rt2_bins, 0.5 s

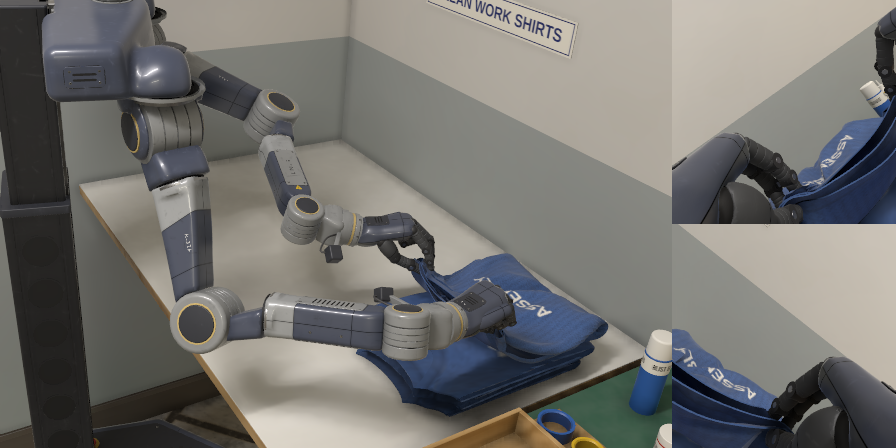R 576 -443 946, 62 23 -75, 70 26 66, 1, tips 17 38 124, 26 54 126, 7 55 127, -10 43 56, -22 42 51. L 534 -247 945, 65 -14 -75, -73 16 -66, 2, tips 18 -38 124, 27 -56 125, 6 -54 125, -10 -43 56, -22 -42 51. Base. Camera -52 -1373 1692, 30 83 -47, 95 -31 7

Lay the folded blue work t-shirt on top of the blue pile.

0 109 124 109 130 124 129 255 128 128 128 128 128 128 128 128 128 128 128 128 128 128 128 109 125 109 127 124 128 255 128 128 128 128 128 128 128 128 128 128 128 128 128 128 128 128 128 128
